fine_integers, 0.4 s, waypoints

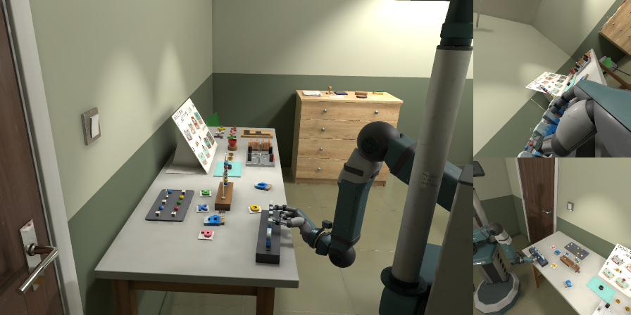R 106 591 74, -49 86 14, 87 49 7, 31, tips 16 15 124, 15 76 125, 7 45 63. Base. Camera -766 93 635, 75 56 -35, 60 -80 2
10611,59057,7433,-7050,-13170,-9159,3063,1637,1514,12416,1527,7642,12534,665,4511,6264,0,0,0

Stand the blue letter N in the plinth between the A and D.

11832,56843,8039,-7269,-13100,-9401,3053,1623,1543,12420,1521,7607,12529,667,4521,6266,-1,0,0
